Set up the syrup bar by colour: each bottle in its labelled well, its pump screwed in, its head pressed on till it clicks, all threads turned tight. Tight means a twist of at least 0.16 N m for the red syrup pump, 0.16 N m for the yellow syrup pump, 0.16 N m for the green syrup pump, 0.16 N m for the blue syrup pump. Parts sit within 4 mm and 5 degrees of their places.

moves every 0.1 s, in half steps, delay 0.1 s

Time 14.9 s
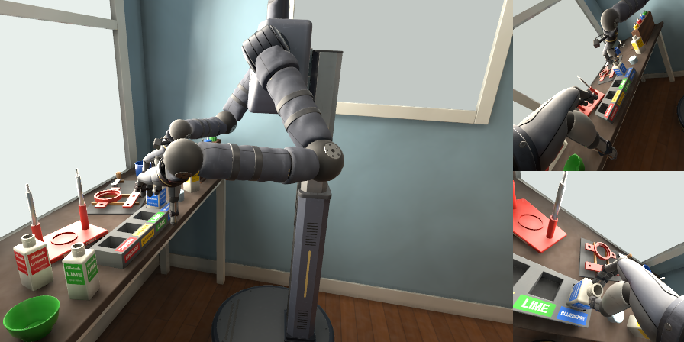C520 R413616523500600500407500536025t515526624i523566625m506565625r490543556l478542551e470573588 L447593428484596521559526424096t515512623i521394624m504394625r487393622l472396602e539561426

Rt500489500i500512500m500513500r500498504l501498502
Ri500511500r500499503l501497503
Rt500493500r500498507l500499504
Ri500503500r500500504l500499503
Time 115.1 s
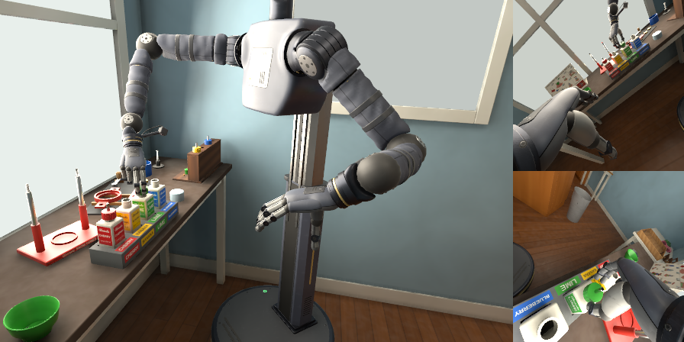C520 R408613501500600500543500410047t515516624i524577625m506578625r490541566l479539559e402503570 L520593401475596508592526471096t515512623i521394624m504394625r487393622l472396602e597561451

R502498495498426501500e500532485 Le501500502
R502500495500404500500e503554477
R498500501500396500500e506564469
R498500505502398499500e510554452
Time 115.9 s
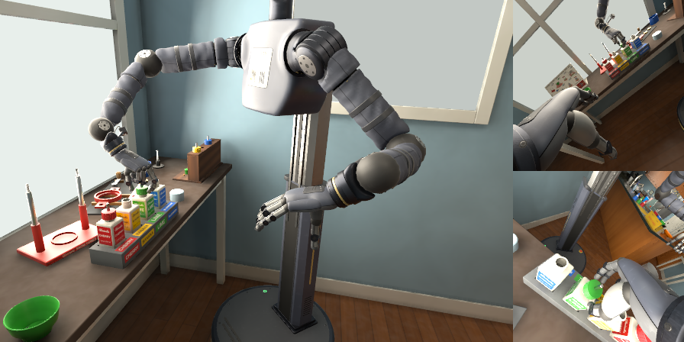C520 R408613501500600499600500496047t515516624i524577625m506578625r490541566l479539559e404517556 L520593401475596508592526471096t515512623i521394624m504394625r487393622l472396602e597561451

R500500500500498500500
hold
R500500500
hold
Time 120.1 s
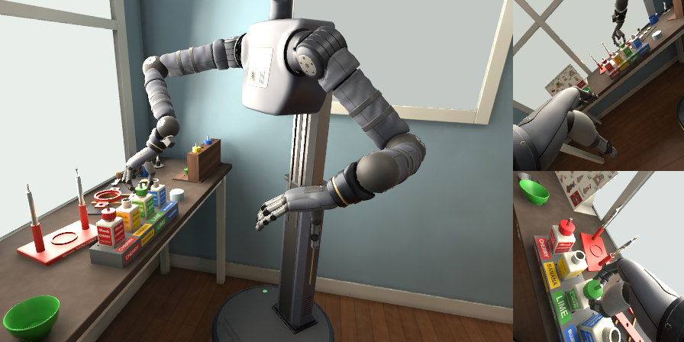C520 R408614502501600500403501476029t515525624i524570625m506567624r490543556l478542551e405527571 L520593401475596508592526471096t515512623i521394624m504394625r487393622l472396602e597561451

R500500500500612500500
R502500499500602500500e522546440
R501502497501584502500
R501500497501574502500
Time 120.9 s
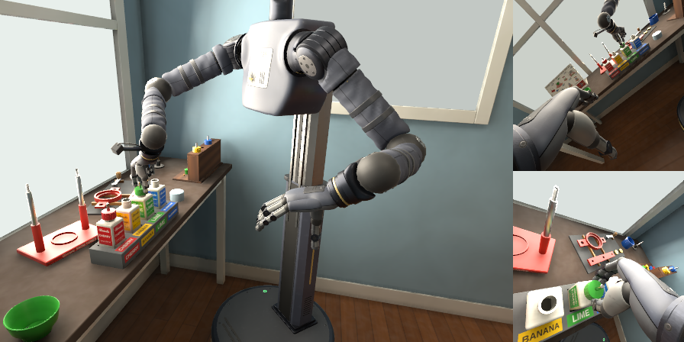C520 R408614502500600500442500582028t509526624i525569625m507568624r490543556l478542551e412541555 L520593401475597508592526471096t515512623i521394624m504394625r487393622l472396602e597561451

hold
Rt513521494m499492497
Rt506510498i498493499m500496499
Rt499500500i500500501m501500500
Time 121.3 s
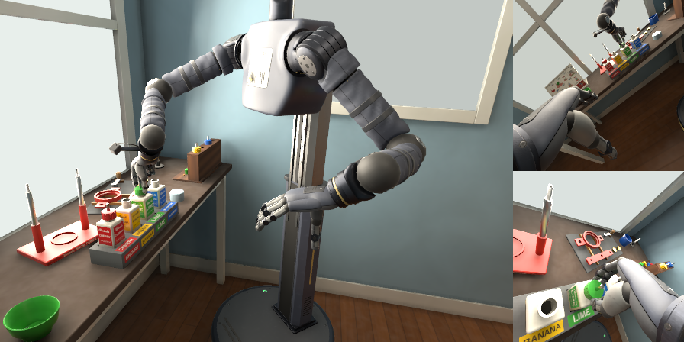C520 R408614502500600500442500582029t510525624i525570626m506568624r490543556l478542551e412541555 L521593401475596508592526471096t515512623i521394624m504394625r487393622l472396602e597561451

Rt499499500i500502500m501502500
Rt500498500i500503500m500503500
Rt501497500i500504499m500504500
hold
Rm500501500
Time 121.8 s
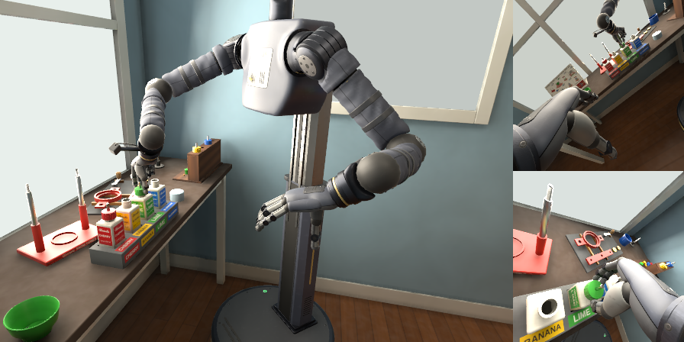C520 R408614502500600500443500582037t509521624i525574625m507572624r490543556l478542551e412541555 L520593401475596508592526471096t515512623i521394624m504394625r487393622l472396602e597561451

Rt500498500m500499500r500500501
hold
hold
R500476500t502495500i499504500m500505500r500499502l500499502
R499450503t504491500i499508500m500510500r500498503
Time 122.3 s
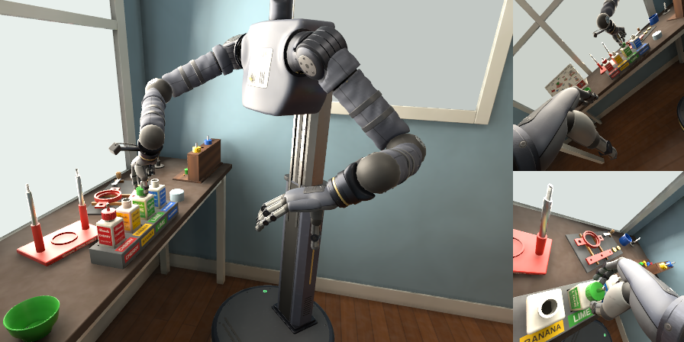C520 R408612502500600500443500582040t510519624i525575625m507573624r490542557l478542552e412540555 L520593401475596508592526471096t515512623i521394624m504394625r487393622l472396602e597561451

R495420513500496500500m500510501r500497504l501498505e476458521
R492408532500492500500t503495501r500499506l500499504e464426533
R480430570500484500500t502498501l500500503e461408565
R469466609502476499500l500500502e473426608
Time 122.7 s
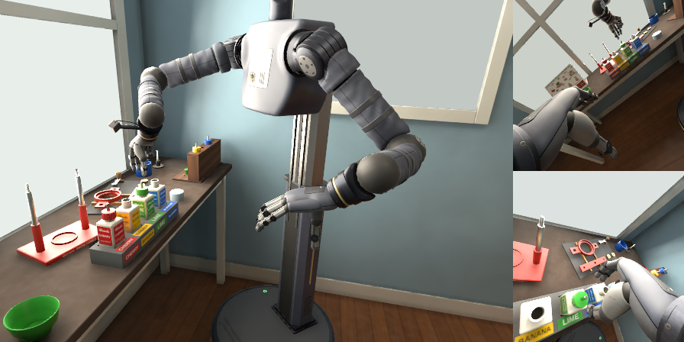C520 R406595509499600500438500578057t514511624i524582625m507582625r490540563l478540556e405526563 L521593401475596508592526471096t515512623i521394624m504394625r487393622l472396602e597561451

R464490629501470497500t501500500r500500502e492450637
R466496633499468498500r500500502l500500501e510460644
R472496632500468500500i499500500l500500501e527462647
R480498631500468500500e548470656
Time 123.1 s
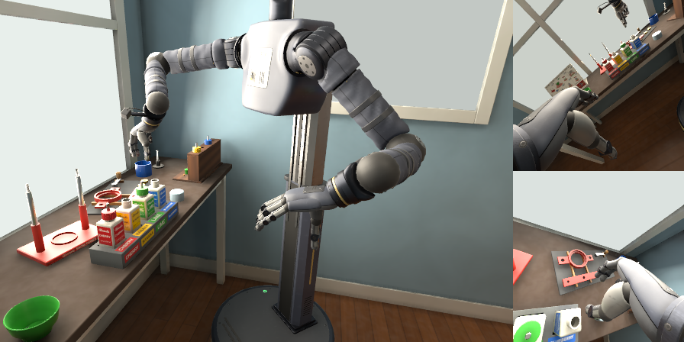C520 R399594537500600500421501562057t515511624i524583625m507582625r490540566l478540558e406516595 L520593401475597508592526471096t515512623i521394624m504394625r487393622l472396602e597561451

R489496629500468500500
R495496633503468501500
R502496634501468502500l501499501
R510498633500470500500
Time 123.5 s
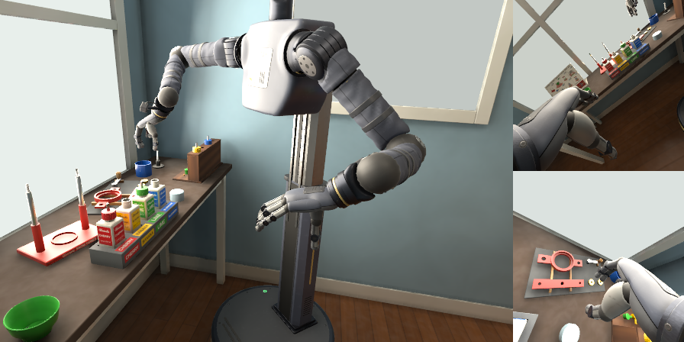C520 R397593565500600500409500540057t515511624i523583625m507582625r490540566l478540559e426510628 L520593401475596508592526471096t515512623i521394624m504394625r487393622l472396602e597561451

R519498634500472500500
R522496632500472500500
R530496629500470500500e668456571
R534496629501470502500e662448547
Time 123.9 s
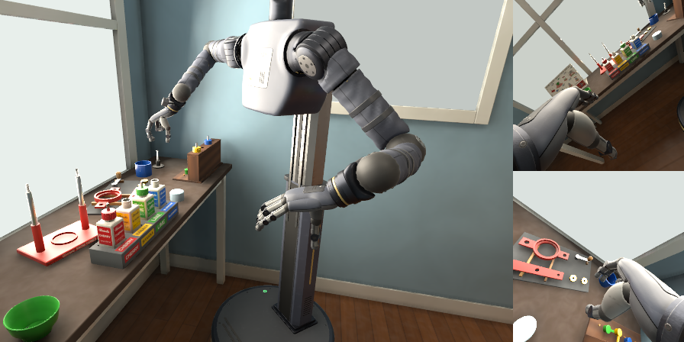C520 R402593594501600500402501519057t515511624i523583625m507582625r490540566l479539559e460501649 L520593401475596508592526471096t515512623i521394624m504394625r487393622l472396602e597561451

R542498628501470502500e641438524
R548496625500470500500e615432504
R554496618498468501500
R559496616498468501500
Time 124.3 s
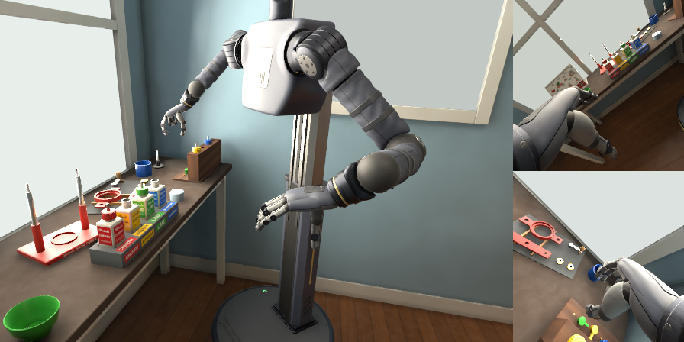C520 R412592621500600501400500496057t515511624i523583625m507582625r490540566l479539559e486488651 L521593401475596508592526471096t515512623i521394624m504394625r487393622l472396602e597561451

R570498611500468500500
R577498606499468498500
R580502603497468499500
R578508599498472501500
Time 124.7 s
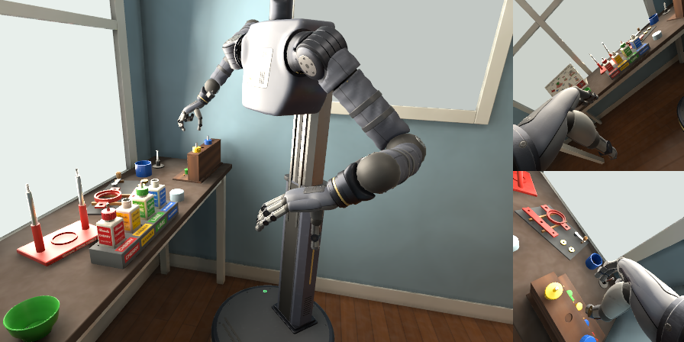C520 R429592645500600501404500472057t515511624i523583625m507582625r490540566l479539559e497480648 L521593401475596508592526471096t515512623i521394624m504394625r487393622l472396602e597561451

R570524585500474500500
R555538566500476500500
R532546538499484498500
R512544517
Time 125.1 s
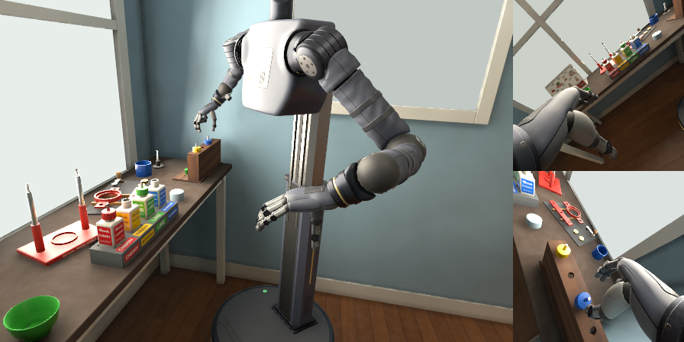C520 R441599659500600500410500457057t515511624i523583625m507582625r490540566l479539559e500487649 L521593401475596508592526471096t515512623i521394624m504394625r487393622l472396602e597561451

R502526504
hold
hold
hold
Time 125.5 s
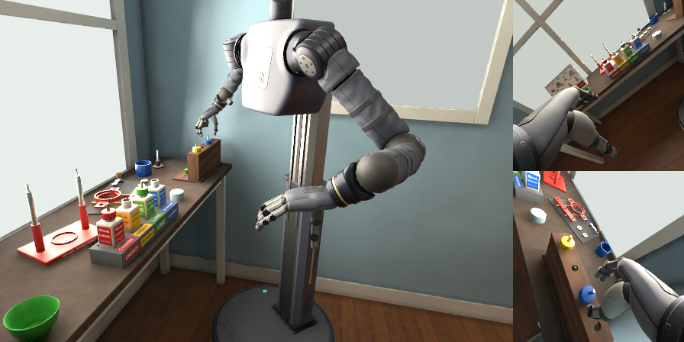C520 R441602660500600500410500457057t515511624i523583625m507582625r490540566l479539559e499489650 L520593401475596508592526471096t515512623i521394624m504394625r487393622l472396602e597561451

R500510500t500504500i500496500m499496500
R498522501t500505500i500495500m499495500
R500530500
R500532500t501506499m500497499
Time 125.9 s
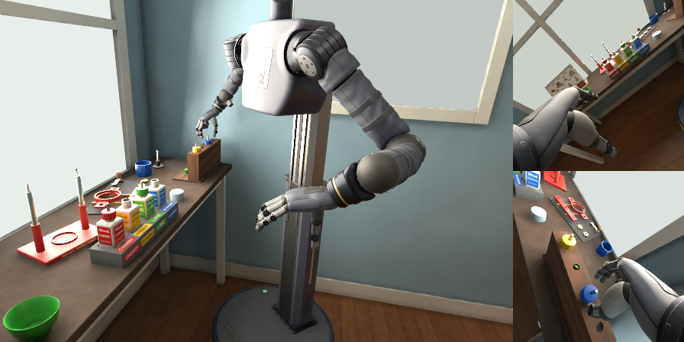C520 R441606660500600500410500457048t515515624i523578625m506578625r490540566l479539559e499493651 L520593401475596508592526471096t515512623i521394624m504394625r487393622l472396602e597561451

R500528500t500501500m500499500
R499522498t501508499i500496500m500496499r500500499l500500499
R500512500t500499500i500499500m500500501r500500501l500500501
Rm500501500r500500501
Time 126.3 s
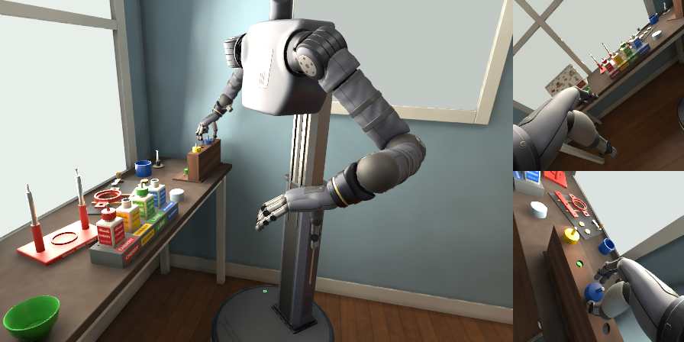C520 R441611660500600500410500457040t515520624i523576625m506575625r490540566l479539559e498497651 L520593401475596508592526471096t515512623i521394624m504394625r487393622l472396602e597561451

Rr500500501l500500501
hold
Rt500504500i500496500m500496500r500500499
Rt500507500i500492500m500492500
Rt500506500i500498500m500498500l500500499
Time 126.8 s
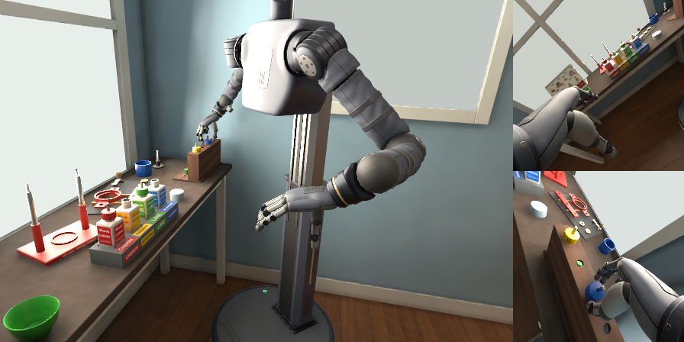C520 R441611660500600500410500457038t515520624i523573625m506574625r490540566l478539560e498497651 L520593401475596508592526471096t515512623i521394624m504394625r487393622l472396602e597561451

Rt500501500i500498500m500498500
Rt500498500i500495500m500495500
Ri500495500m500495500l501500500
Ri500495500m500495500
Rt500507499i500499499m500499499
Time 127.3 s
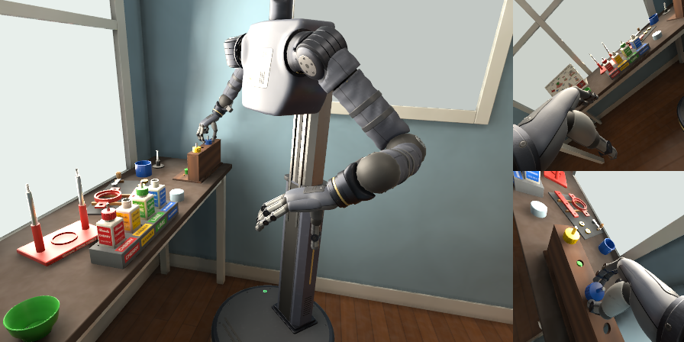C520 R441611660500600500410500457035t515519624i523568625m506569625r490540566l479539559e498497651 L520593401475596508592526471096t515512623i521394624m504394625r487393622l472396602e597561451

Rt501516497i500497499m500497498r500500497l500500498
Rt502523495i499494498m500494497
R500498500t502520495i499492498m500492497r500500497l501500497
R500482500t501518496i499490498m500490497r500500497
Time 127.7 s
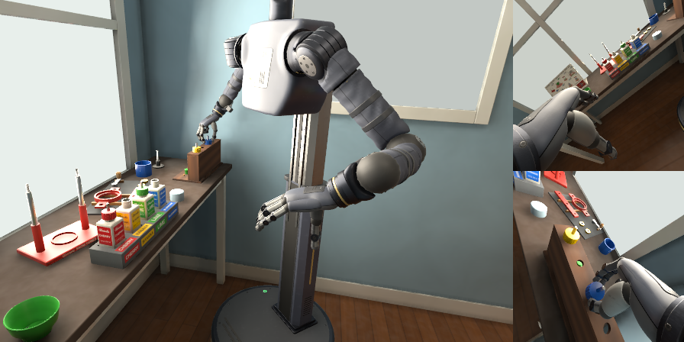C520 R441611660500600500410500457031t515524624i524569625m506570625r490540563l479539557e498497651 L520593401475596508592526471096t515512623i521394624m504394625r487393622l472396602e597561451

R500460500r500500497l501501498
R500430500r500500497l500500498
R501404497r500500497l500500498
R502394499
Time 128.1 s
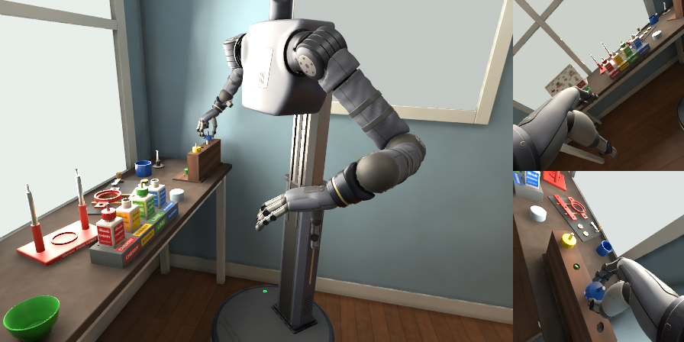C520 R441600660500600500410500457031t515523624i524568625m506569625r490540560l479540555e499484649 L520593401475597508592526471096t515512623i521394624m504394625r487393622l472396602e597561451

R499400498t501519495r500501497l500501498
R500424500
R500450500
R499476503r499501499l500501499
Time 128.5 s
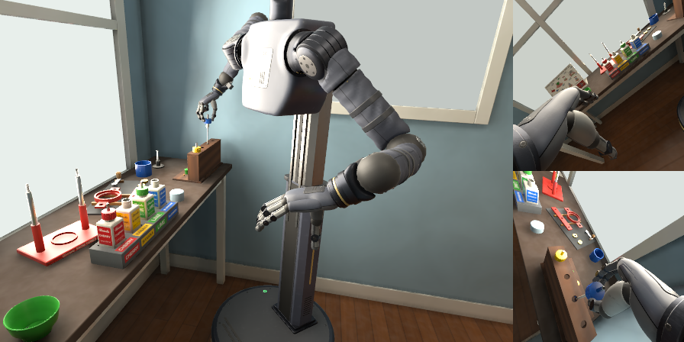C520 R441581660500600501410501457031t515523624i524568625m506569625r490541557l479540552e501470644 L521593401475596508592526471096t515512623i521394624m504394625r487393622l472396602e597561451

hold
hold
Rt502519495r500502499l500501499
hold
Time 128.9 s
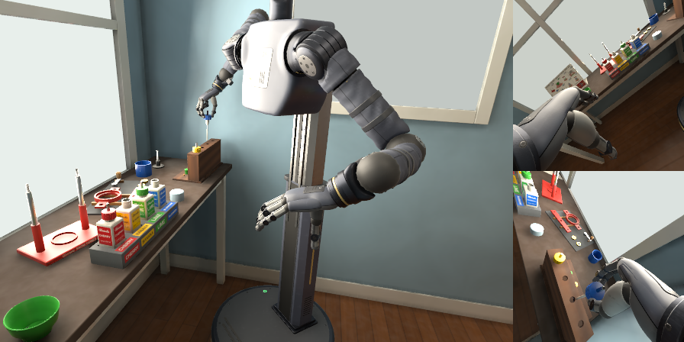C520 R441579660500600500410500457031t515523624i524568625m506569625r490542556l478542551e501470644 L520593401475596508592526471096t515512623i521394624m504394625r487393622l472396602e597561451

hold
R494496492500492500500
R486492482500478500500
R471492469500460500500e473504507
R458494457500446500500
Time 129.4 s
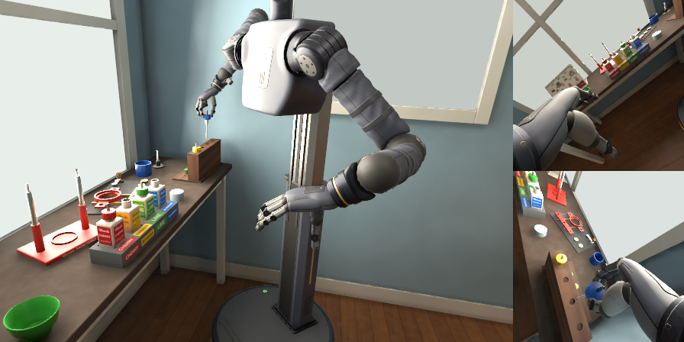C520 R439578657500600500415500447031t515523624i524568625m506569625r490543556l478542551e497470644 L521593401475596508592526471096t515512623i521394624m504394625r487393622l472396602e597561451

R452496451500438500500
R452496449498434501500
R451496447498434501500
R451496447500434500500
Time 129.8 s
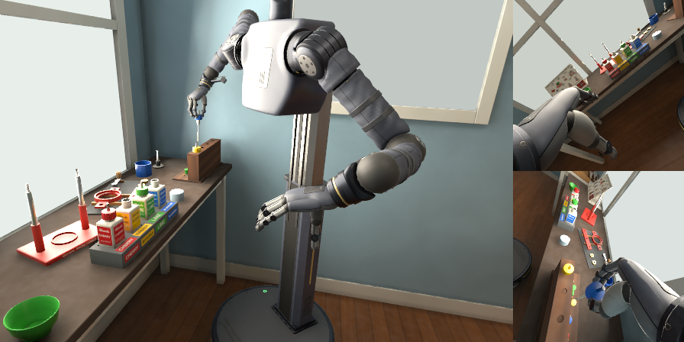C520 R427577645500600500454500411031t515523624i524568625m506569625r490543556l478542551e484472646 L520593401475597508592526471096t515512623i521394624m504394625r487393622l472396602e597561451

R451496447500434500500
R451494447500434500500
R451494447500434500500e436526499
R450496445499432498500e436536499
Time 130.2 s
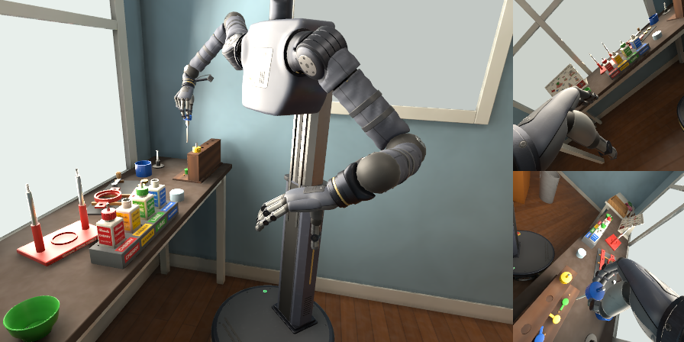C520 R418576635500600500497500400031t515523624i524568625m506569625r490543556l478542551e469475646 L520593401475596508592526471096t515512623i521394624m504394625r487393622l472396602e597561451

R449496444499434498500
R449496442500434500500
R450494441500434500500
R454494439500434500500
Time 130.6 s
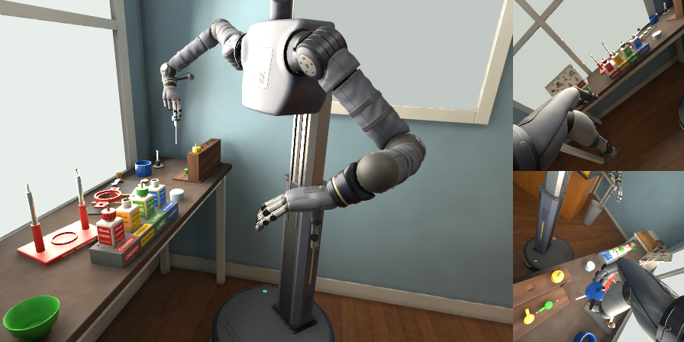C520 R407575623500600500546500411031t516523624i524568625m506569625r490543556l478542551e455485645 L520593401475596508592526471096t515512623i521394624m504394625r487393622l472396602e597561451

R456496438500434500500
R457496440500434500500
R459494441500434500500
R463494440500434500500
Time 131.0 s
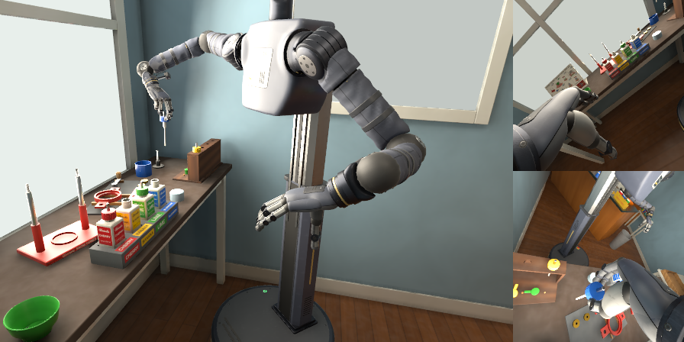C520 R398574610501600500583500444031t516523624i524568625m506569625r490543556l478542551e442500641 L520593401475596508592526471096t515512623i521394624m504394625r487393622l472396602e597561451

R465496439500434500500
R470496441500434500500
R475496448500442500500
R481496456500452500500e459522461
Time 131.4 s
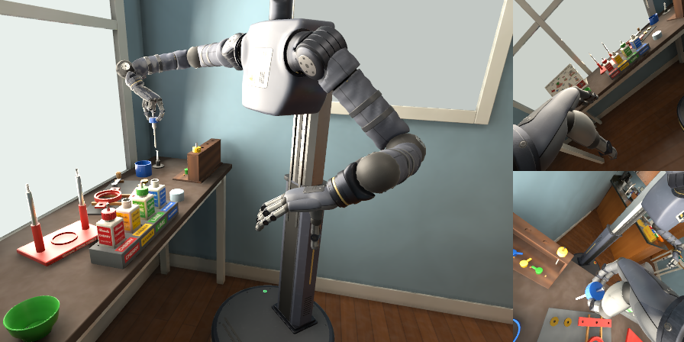C520 R390573597501600500600499490031t516523624i524568625m506569625r490543556l478542551e430515632 L520593401475597508592526471096t515512623i521394624m504394625r487393622l472396602e597561451

R484498463500458500500e463498466
R490496478501474502500e479490481
Re493494494
hold
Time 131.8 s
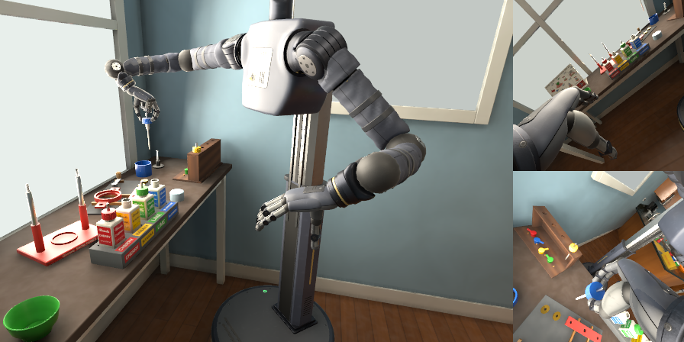C520 R387572591500600500599500515031t516523624i524568625m506569625r490543556l478542551e425514627 L520593401475597508592526471096t515512623i521394624m504394625r487393622l472396602e597561451

hold
hold
hold
R492500477500476500500e478488479
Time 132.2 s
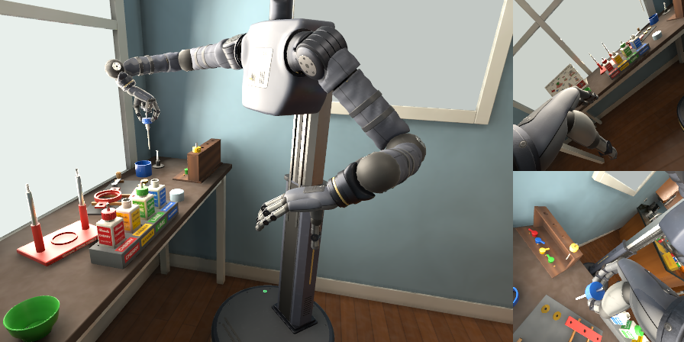C520 R387572591500600500599500515031t516523624i524568625m506569625r490543556l478542551e426514627 L520593401475597508592526471096t515512623i521394624m504394625r487393622l472396602e597561451

R485498456502452499500e461478460
R482494443502440499500e454476448
R483494440500434500500e458476448
R486494437500432500500e462476449
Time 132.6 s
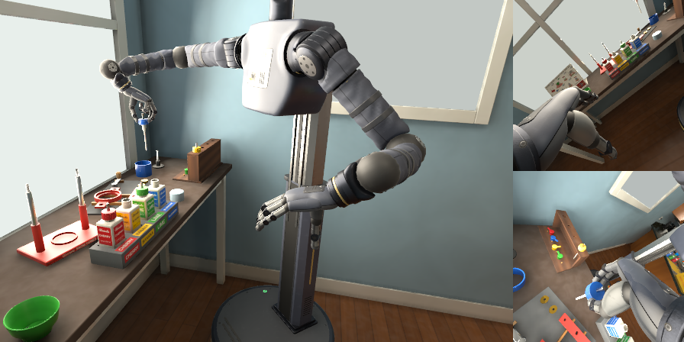C520 R384572582501600501588499548031t516523624i524568625m506569625r490543556l478542551e417509617 L520593401475597508592526471096t515512623i521394624m504394625r487393622l472396602e597561451

R489494435500434500500e463480444
R492494431500434500500e468478446
R495494428500434500500e472466445 Le502496499
R500496430500434500500e475452443
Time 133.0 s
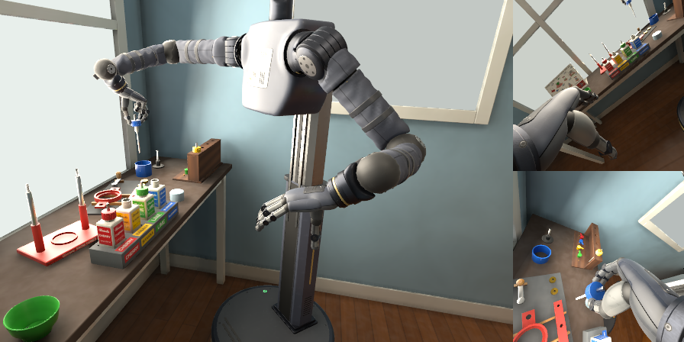C520 R382571567500600501553499585031t516523624i524568625m506569625r490543556l478542551e410503606 L520593401475597508592526471096t515512623i521394624m504394625r487393622l472396602e597560451

R504496433500434500500e480450448 Le500504500
R510492439500434500500e486462458
R515494443500434500500e489474465
R521500447500434500500e493486473
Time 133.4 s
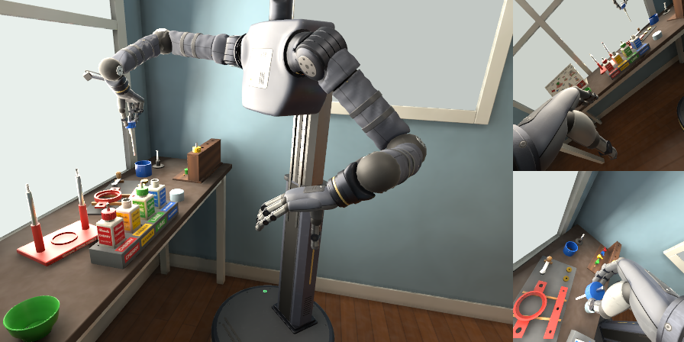C520 R383569553500600501506499600031t516523624i524568625m506569625r490543556l478542551e406495596 L520593401475596508592526471096t515512623i521394624m504394625r487393622l472396602e597561451

R525496448498434501500
R531496452500434500500
R537496454500434500500
R544498455500432500500
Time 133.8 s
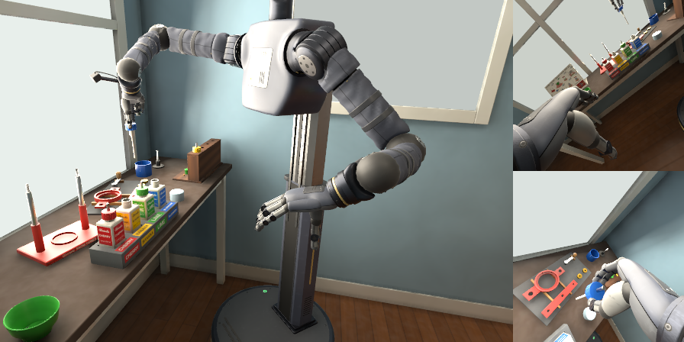C520 R389569542499600501457499590031t516523624i524568625m506569625r490543556l478542551e405493592 L520593401475596508592526471096t515512623i521394624m504394625r487393622l472396602e597561451

R551498456498432501500
R556500458498434501500
R560504457500434500500i498490497m500492498e496488482
R558510457500434500500e495500485
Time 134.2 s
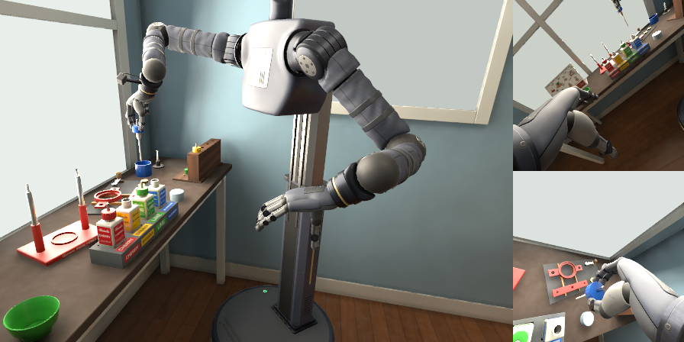C520 R400569532498600500418499558031t516523624i524568625m506569625r490543556l478542551e405491589 L520593401475596508592526471096t515512623i521394624m504394625r487393622l472396602e597561451

R551514462500434500500e498510490
R542520471499444498500
R531526480499456498500
R520534487500472500500
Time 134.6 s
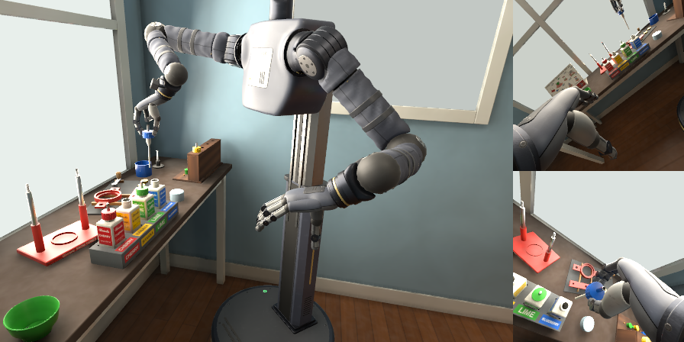C520 R411572525499600500401499516031t516523624i524568625m506569625r490543556l478542551e404493587 L521593401475596508592526471096t515512623i521394624m504394625r487393622l472396602e597561451

R512540493
R505530496
R501512497
hold
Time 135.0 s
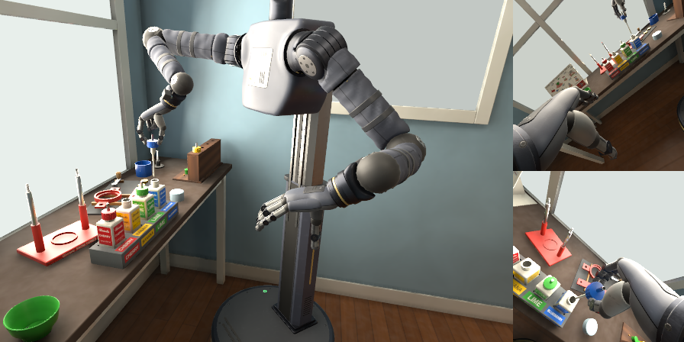C520 R413579523498600500400498508031t516523624i524568625m506569625r490543556l478542551e403497584 L520593401475597508592526471096t515512623i521394624m504394625r487393622l472396602e597561451

R501500502
hold
R498512501
R498528501
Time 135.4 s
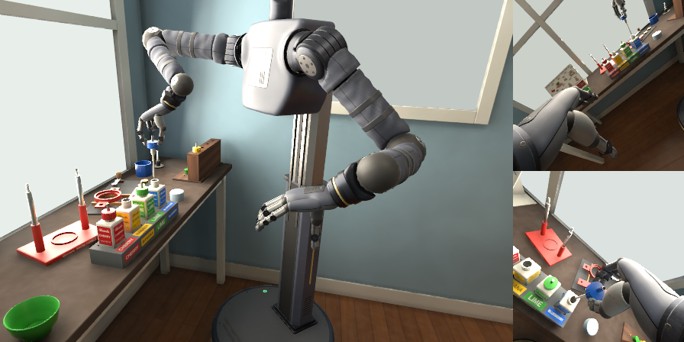C520 R413580523498600500400498508031t516523624i524568625m506569625r490543556l478542551e403497584 L521593401475596508592526471096t515512623i521394624m504394625r487393622l472396602e597561451

R498550501
R500570500
R500586500
R501594502
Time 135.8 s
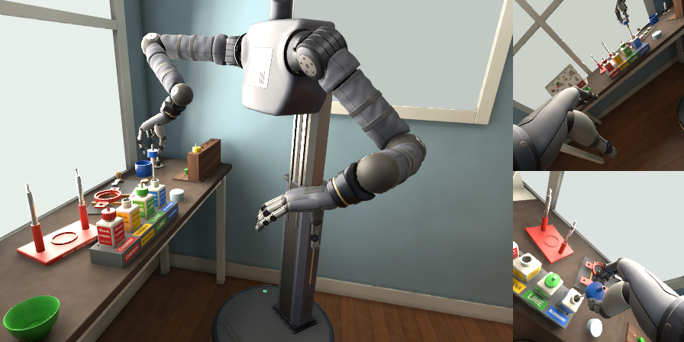C520 R413592523499600500400499508031t516523624i524568625m506569625r490543556l478542551e402506580 L520593401475596508592526471096t515512623i521394624m504394625r487393622l472396602e597561451

R501582502
R500560500
R500532500
hold
